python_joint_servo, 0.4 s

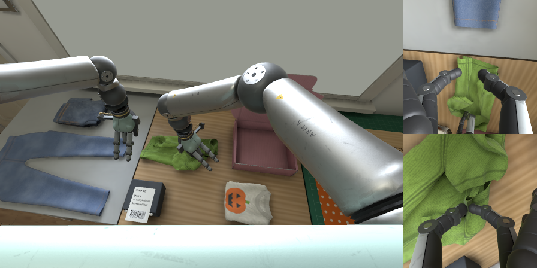R joints 83 -15 -128 61 -68 15 -67, 469 28 32, -13 -20 -97, -55 -80 24, 0, tips 0 -13 143, 23 96 134, 0 5 142, -23 94 136. L joints 87 43 -109 92 -73 0 -49, 514 278 112, -8 2 -100, 99 -15 -8, 25, tips 0 22 145, 23 -103 129, 0 -21 146, -23 -101 130. Torso joints 795. Base. Head 0 57. Camera 126 2 748, 54 0 -84, 0 -100 0
right.servo_j([1.441, -0.254, -2.227, 1.071, -1.184, 0.264, -1.168])
right.gripper.move(0.000)
right.move_thumb(0.000, -0.013, 0.143)
right.move_index(0.023, 0.096, 0.134)
right.move_middle(0.000, 0.005, 0.142)
right.move_ring(-0.023, 0.094, 0.136)
left.servo_j([1.524, 0.750, -1.911, 1.609, -1.267, -0.002, -0.863])
left.gripper.move(0.025)
left.move_thumb(0.000, 0.022, 0.145)
left.move_index(0.023, -0.103, 0.129)
left.move_middle(0.000, -0.021, 0.146)
left.move_ring(-0.023, -0.101, 0.130)
torso.move(0.795)
base.move(0.000, 0.000, 0.000)
head.move(-0.001, 0.999)

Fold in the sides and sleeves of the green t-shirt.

right.servo_j([1.442, -0.246, -2.225, 1.086, -1.183, 0.256, -1.162])
right.move_thumb(0.000, -0.001, 0.138)
right.move_index(0.023, 0.090, 0.139)
right.move_middle(0.000, -0.012, 0.135)
right.move_ring(-0.023, 0.090, 0.139)
left.gripper.move(0.026)
left.move_middle(0.000, -0.020, 0.146)
left.move_ring(-0.023, -0.103, 0.129)
